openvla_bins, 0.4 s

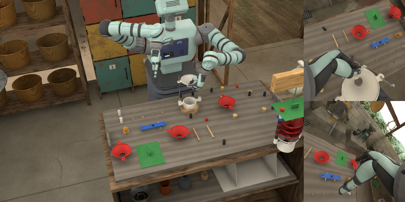R 29 -156 1725, 8 78 62, -25 62 -74, 61, tips 13 -11 103, 13 89 104, 5 37 63. L 216 -89 1833, -57 17 80, -23 -97 5, 0, tips 13 -33 104, 20 -41 105, 6 -44 105. Base. Camera 1306, -8 -78 -62

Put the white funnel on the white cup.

128 128 128 128 128 128 191 128 128 128 128 128 128 128 128 128 134 181 170 128 128 128 0 128 128 128 128 128 128 128 128 128 128 128 128
